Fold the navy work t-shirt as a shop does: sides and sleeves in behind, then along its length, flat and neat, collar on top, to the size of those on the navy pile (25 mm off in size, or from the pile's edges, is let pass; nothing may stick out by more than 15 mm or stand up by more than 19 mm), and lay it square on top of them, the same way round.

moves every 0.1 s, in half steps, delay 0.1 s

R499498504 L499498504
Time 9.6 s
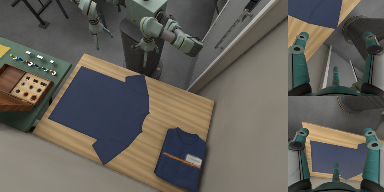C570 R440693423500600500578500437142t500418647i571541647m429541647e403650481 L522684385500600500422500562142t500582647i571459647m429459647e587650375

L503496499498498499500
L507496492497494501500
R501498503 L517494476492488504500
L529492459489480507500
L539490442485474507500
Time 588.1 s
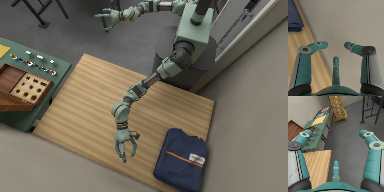C570 R441685464406531516534575557130t500427647i563536647m437537647e533690510 L496686227516538409493408461045t500531646i527485645m474485645e504712328

L575530442520470505500t500502501i502499501m498499501
L576532440520470505500
L574534439520470503500t500502501i502499501m498499501
L574534439520470503500
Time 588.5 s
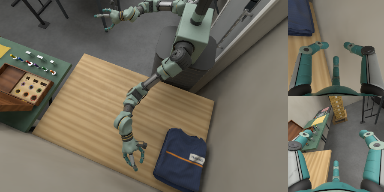C570 R441685464406531516534575557130t500427647i563536647m437537647e533690510 L509692216530548418503413450048t500532646i528484646m473484646e504706319

L572536440518472502500t500498500i498501500m503501500
L570534440518472504500t500494498i493504498m507504498
L563532446516474503500t500498499i498501499m502501499
L554528453514478503500t500500501i501499500m499499500
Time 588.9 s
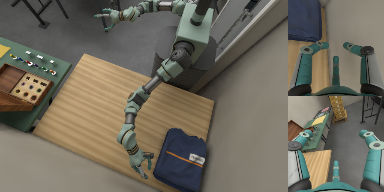C570 R441685464406531516534575557130t500427647i563536647m437537647e533690510 L521699206542557430513419442039t500528645i524487645m477487645e507699308

L542522466510484501500t500502501i503498501
L529514476508488503500
L517506487
L510500495
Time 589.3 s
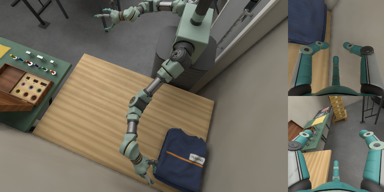C570 R441685464406531516534575557130t500427647i563536647m437537647e533690510 L526703201547561436519423440045t500530646i526485646m474485646e509694302

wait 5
L501498503
hold
hold
hold
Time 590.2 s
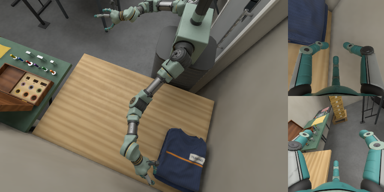C570 R441685464406531516534575557130t500427647i563536647m437537647e533690510 L526703201547561437519423439045t500530646i526485646m474485646e509694302

L509496499500498500500
L516496497501496503500t500501500m499500500
L530498492501492504500
L545500486502488507500t500502500i501499500m498499500
L558504480502484507500t500501500
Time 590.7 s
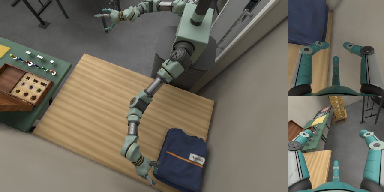C570 R441685464406531516534575557130t500427647i563536647m437537647e533690510 L529703200548562438522423440046t500531646i526485646m473485646e510693300

L567506477503482510500t500501500i502499500
L572510476503480510500t500501500
L571512478502480511500m499499500
L569514478502480511500t500501500
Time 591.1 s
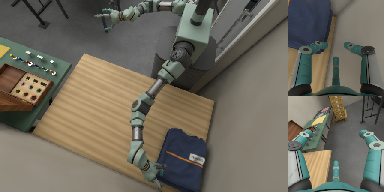C570 R441685464406531516534575557130t500427647i563536647m437537647e533690510 L540705196551566445532426441049t500532646i528484646m472484646e515690294

L569516479502480511500t500501500i501499500m499499500
L567518479501482509500t500501500
L567520479502484507500
L567524479
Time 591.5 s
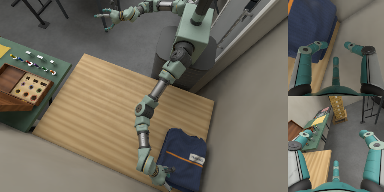C570 R441685464406531516534575557130t500427647i563536647m437537647e533690510 L551709193553569451543429445051t500534647i529483646m471483646e521687288

L564526480
L563532482
L561534483
L557536484
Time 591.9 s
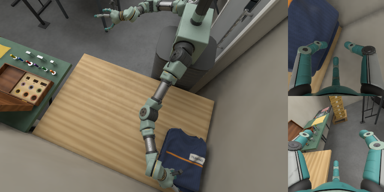C570 R441685464406531516534575557130t500427647i563536647m437537647e533690510 L562715188554570453545429445051t500534647i529483646m471483646e527688284

L550534485
L537526490
L527518495
hold
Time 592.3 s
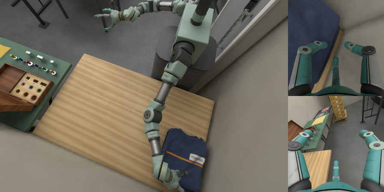C570 R441685464406531516534575557130t500427647i563536647m437537647e533690510 L569720186553570453545429445051t500534647i529483646m471483646e532690283

hold
hold
hold
L502500501
L503502499
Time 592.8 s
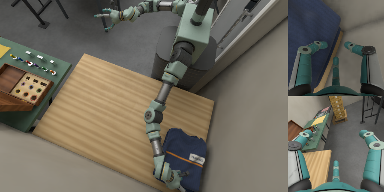C570 R441685464406531516534575557130t500427647i563536647m437537647e533690510 L570721186554570453545429445051t500534647i529483646m471483646e532690282

L503508499
L504512499
L504518499
L503520497
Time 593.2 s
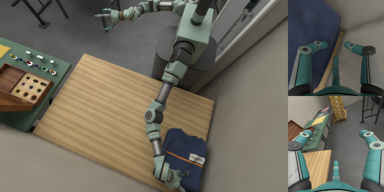C570 R441685464406531516534575557130t500427647i563536647m437537647e533690510 L570723185554570453545429446051t500534647i529483646m471483646e533691282

L503522499
L503524499
L502524501
L504524501
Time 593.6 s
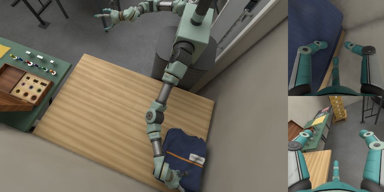C570 R441685464406531516534575557130t500427647i563536647m437537647e533690510 L570727185554570453545429445051t500534647i529483646m471483646e534692282

L502522501
L504518501
L502512501
L503508503
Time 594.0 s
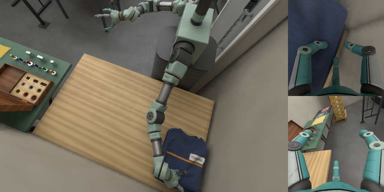C570 R441685464406531516534575557130t500427647i563536647m437537647e533690510 L570731185554570453545429445051t500534647i529483646m471483646e535694282

L501504503
hold
hold
Li500499501
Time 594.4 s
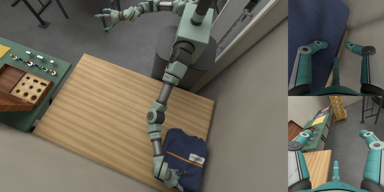C570 R441685464406531516534575557130t500427647i563536647m437537647e533690510 L570732185554570453545429445052t500534647i529483647m471483647e535694283

hold
Lm499500501
hold
Li501499500
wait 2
L503498503i499500500m501500500
L504500506t500496499i494503498m506503498
L506502508t500492498i489506497m510506497
L506502508m510505497
L506500508t500491497i489506496m511506496
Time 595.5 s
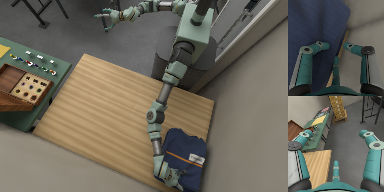C570 R441685464406531516534575557130t500427647i563536647m437537647e533690510 L570732186554570453545429445033t500527645i520489644m480488644e535695283

L506500508t500499502i500500502m500500502
L506500508t500500502i501499503m498499503
L506500508t500501502i502499503m498499503
L506500508t500497500i499500501m501501501
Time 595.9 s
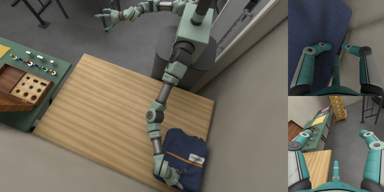C570 R441685464406531516534575557130t500427647i563536647m437537647e533690510 L571733187554570453545429445031t500525646i519490646m480488646e534696284

L506500508t500498500i499500500
L506500508t500495498i494502498m507504497
L506500508t500496500i497501501m504502500
L506500508t500497501
